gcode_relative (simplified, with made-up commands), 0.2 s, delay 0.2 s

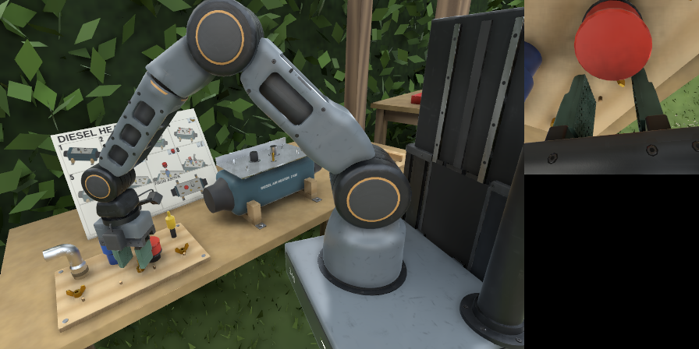R 495 -161 37, -1 0 -100, -93 36 1, 37. Base. Camera 308 394 429, -17 -90 -40, -97 22 -8

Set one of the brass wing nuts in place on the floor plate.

G91 G1 X0.2 Y-0.1 Z-1.6
